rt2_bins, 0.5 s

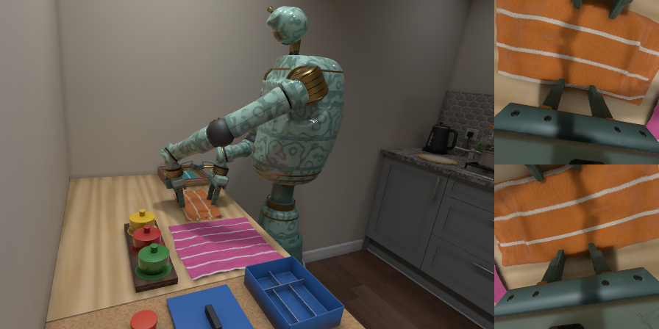R 304 -20 15, 21 7 -98, 31 -95 0, 45. L 431 20 18, -20 -8 -98, -31 95 -1, 46. Base. Camera 352 1169 537, -15 -95 -28, -99 13 10

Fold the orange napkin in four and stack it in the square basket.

0 128 128 128 128 128 128 151 127 128 123 128 128 128 149 128 128 128
